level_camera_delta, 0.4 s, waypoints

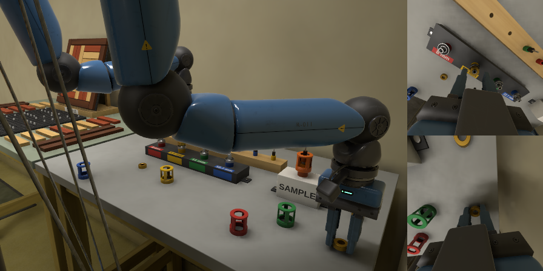R 249 334 435, 0 100 0, 79 0 -61, 24. L -67 260 857, 0 100 0, 98 0 -21, 38. Base. Camera 1203, 0 30 95, 100 0 0

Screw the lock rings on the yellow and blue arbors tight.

R480450540500479500476 L500499501500501500500 B500500500
